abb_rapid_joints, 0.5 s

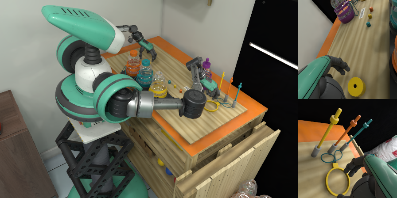R joints 86 33 -87 84 46 -97 104, 595 -194 945, 0 -1 -100, 59 -81 1, 48, tips 14 15 124, 24 79 126, 6 78 125, -10 40 66, -21 39 60. L joints 74 67 -75 82 108 -56 -46, 548 336 924, 0 0 -100, -63 77 0, 68, tips 15 -5 125, 24 -88 126, 6 -88 126, -10 -40 66, -21 -39 60. Torso joints 280. Base. Camera -295 -858 1848, 44 61 -66, 82 -57 2
T_ROB_R: MoveAbsJ [85.9,33.0,-87.2,84.4,46.5,-97.0,103.8], vmax, fine, tool0;
T_ROB_R: g_MoveTo 48.2;
T_ROB_R: Set_thumb [14.5,15.3,123.8];
T_ROB_R: Set_index [23.6,78.7,125.8];
T_ROB_R: Set_middle [6.4,78.2,125.4];
T_ROB_R: Set_ring [-10.2,40.1,65.9];
T_ROB_R: Set_little [-21.2,39.3,59.6];
T_ROB_L: MoveAbsJ [74.1,66.8,-75.3,81.7,108.4,-55.8,-45.7], vmax, fine, tool0;
T_ROB_L: g_MoveTo 68.1;
T_ROB_L: Set_thumb [14.9,-5.1,124.7];
T_ROB_L: Set_index [24.0,-88.4,125.6];
T_ROB_L: Set_middle [5.6,-88.1,126.0];
T_ROB_L: Set_ring [-9.6,-39.8,66.2];
T_ROB_L: Set_little [-21.2,-38.8,59.6];
Set_torso [279.6];
Set_base [0.0,0.0,0.0];

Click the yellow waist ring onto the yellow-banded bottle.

T_ROB_R: MoveAbsJ [83.9,29.9,-88.6,75.5,45.3,-94.5,106.5], vmax, fine, tool0;
T_ROB_R: Set_thumb [14.6,15.4,123.9];
T_ROB_R: Set_middle [6.0,79.0,125.5];
T_ROB_R: Set_ring [-10.2,40.2,66.1];
T_ROB_R: Set_little [-21.0,39.0,59.2];
T_ROB_L: MoveAbsJ [73.9,66.5,-75.4,81.3,108.5,-55.7,-46.0], vmax, fine, tool0;
T_ROB_L: g_MoveTo 68.4;
T_ROB_L: Set_thumb [14.8,-5.2,124.7];
T_ROB_L: Set_index [23.9,-88.6,125.6];
T_ROB_L: Set_middle [5.7,-88.2,126.0];
T_ROB_L: Set_ring [-9.6,-39.8,66.4];
T_ROB_L: Set_little [-21.0,-38.8,59.6];
Set_torso [281.4];
Set_base [-0.1,0.0,0.0];
